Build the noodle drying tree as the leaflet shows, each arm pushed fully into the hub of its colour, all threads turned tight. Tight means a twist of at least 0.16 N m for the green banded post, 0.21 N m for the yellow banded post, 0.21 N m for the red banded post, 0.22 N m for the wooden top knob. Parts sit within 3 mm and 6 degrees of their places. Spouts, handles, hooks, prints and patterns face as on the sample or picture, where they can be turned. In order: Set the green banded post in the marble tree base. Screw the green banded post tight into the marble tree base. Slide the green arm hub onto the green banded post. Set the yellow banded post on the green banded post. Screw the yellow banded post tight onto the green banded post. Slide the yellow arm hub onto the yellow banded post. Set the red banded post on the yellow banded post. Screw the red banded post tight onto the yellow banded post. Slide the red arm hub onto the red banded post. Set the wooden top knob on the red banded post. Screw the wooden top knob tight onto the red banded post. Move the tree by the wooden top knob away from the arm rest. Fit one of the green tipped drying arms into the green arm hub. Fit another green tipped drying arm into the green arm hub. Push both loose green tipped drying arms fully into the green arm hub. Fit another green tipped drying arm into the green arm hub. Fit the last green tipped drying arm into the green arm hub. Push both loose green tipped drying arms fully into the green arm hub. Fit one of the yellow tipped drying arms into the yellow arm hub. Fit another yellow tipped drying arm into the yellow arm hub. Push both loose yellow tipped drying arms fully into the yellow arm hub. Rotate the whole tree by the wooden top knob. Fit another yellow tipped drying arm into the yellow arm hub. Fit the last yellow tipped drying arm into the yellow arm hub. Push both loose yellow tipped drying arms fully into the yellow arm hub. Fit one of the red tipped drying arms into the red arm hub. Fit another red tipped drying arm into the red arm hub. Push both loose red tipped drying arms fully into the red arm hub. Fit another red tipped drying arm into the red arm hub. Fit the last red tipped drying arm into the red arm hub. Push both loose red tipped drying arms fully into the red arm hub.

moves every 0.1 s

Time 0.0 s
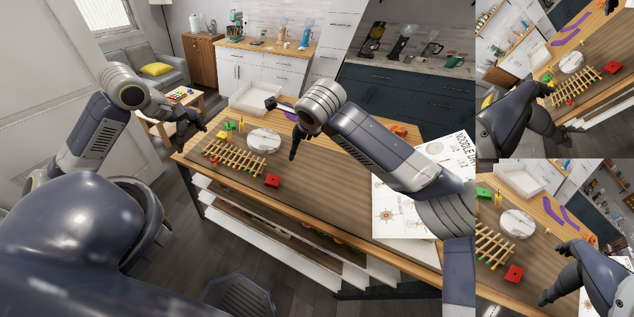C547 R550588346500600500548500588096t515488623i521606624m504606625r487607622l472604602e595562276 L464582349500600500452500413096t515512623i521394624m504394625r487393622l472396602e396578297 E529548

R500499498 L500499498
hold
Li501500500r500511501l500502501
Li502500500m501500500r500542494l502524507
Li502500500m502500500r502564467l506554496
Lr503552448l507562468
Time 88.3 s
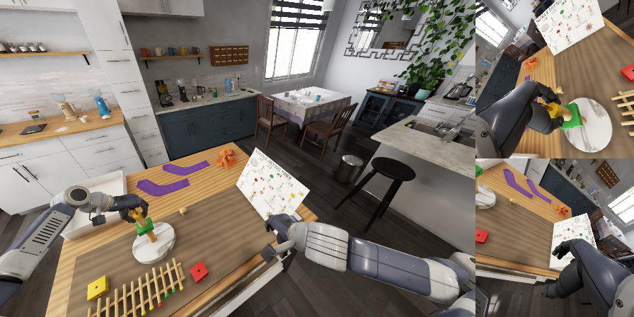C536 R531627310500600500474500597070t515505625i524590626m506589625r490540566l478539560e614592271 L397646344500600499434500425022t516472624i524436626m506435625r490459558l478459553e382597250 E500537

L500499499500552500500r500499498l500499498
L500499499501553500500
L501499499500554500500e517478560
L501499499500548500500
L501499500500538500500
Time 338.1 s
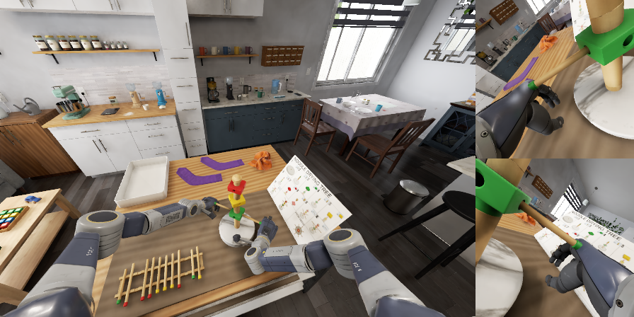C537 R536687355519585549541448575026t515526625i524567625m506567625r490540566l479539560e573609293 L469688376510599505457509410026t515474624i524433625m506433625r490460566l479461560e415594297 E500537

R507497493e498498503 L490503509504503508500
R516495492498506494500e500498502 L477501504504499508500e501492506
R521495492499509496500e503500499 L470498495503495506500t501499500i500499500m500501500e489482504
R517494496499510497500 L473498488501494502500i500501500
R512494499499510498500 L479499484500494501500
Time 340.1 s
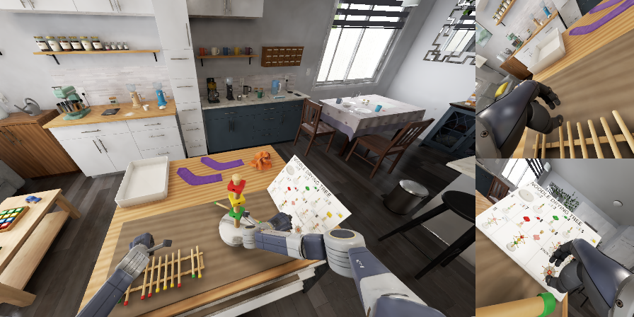C536 R555676354546585527572447544026t515526625i524567625m506567625r490540566l479539560e571609295 L403685327492599511556513418019t515470624i524435625m506436625r490460566l478461559e405621225 E500537

L480506474500469501500t500499500m500501500e500500500
L480507474500467501500e498500507
L481507475500467501500t500497499m500501499e497500512
L482507475500467501500t500499500m500501500e495500516
L482507475500467501500t500499500m500501500e495500518
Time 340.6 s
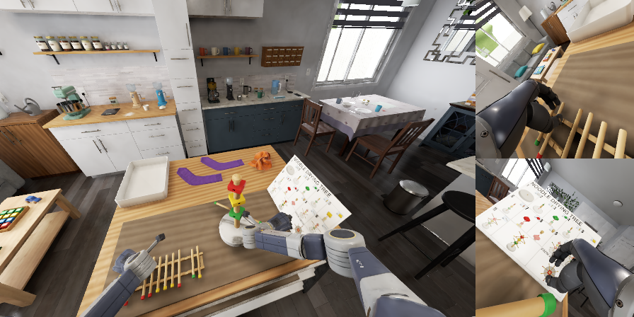C537 R555677354545585527572447544026t515526625i524567625m506567625r490540566l479539560e571609295 L392688314485599505593515466017t515468624i524435625m506438625r490460566l479461560e404621227 E500537

L482507476501467501500t500495499i500502500m500502500r500500498l500500499e504506515
L482506476500467502500t500499500i500504500m500501500r499500500l500499500e514512512
L483506476500468501500t500498500i500501500m500501500l500500499e519514511
L486505480500473501500t500502501i500501500r500500501l500500501e516510509
L490504485500481501500t500499500m500501500e510507509
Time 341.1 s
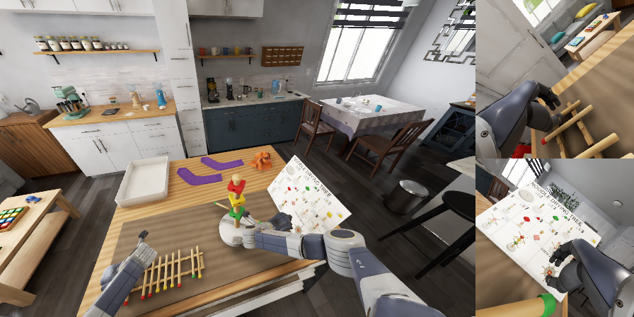C537 R556677354546585527572447544026t515526625i524567625m506567625r490540566l479539560e571609294 L383692302483598497596517522013t515467624i524438625m506439625r490460566l479461559e410626233 E500537

L495502491500489501500t500501500
L498500496500496500500t500498500
Lt500501500i500501500
Lm500499500
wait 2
L501500500
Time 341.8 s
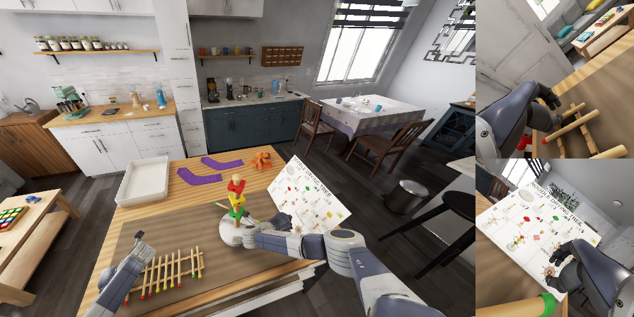C537 R556676354546585527572447544026t515526625i524567625m506567625r490540566l479539560e572609294 L382692300483598495594517528013t515467624i524439625m506439625r490460566l479461560e411627234 E500537

R502499499 L500500501
hold
hold
hold
L502507498
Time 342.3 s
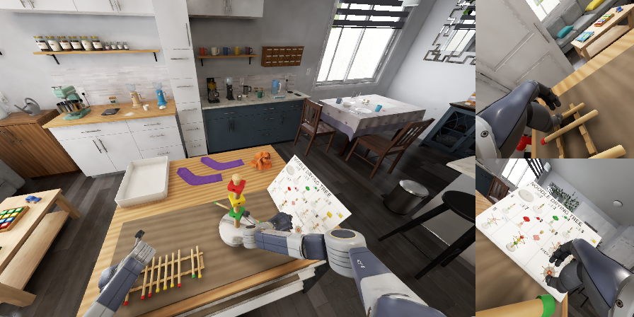C537 R556676354546585527572447544026t515526625i524567625m506567625r490540566l479539560e572609294 L381692301483598495595517528013t515467624i524439625m506439625r490460566l479461560e411627235 E500537

L504515497
L504517498
L502515499
L501509499
hold
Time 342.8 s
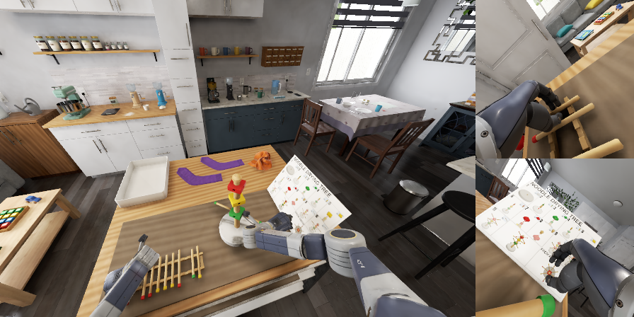C537 R556676354545585527572447544026t515526625i524567625m506567625r490540566l479539560e572609294 L382700300483598495594518528012t515466624i524439625m506439625r490460566l479461560e413628236 E500537

L501500499
Lt500499501i500503500m500504500
Lt500498501i500504500
Lt500497500i500504500m500504500
Lt500496500i500504500m500505500
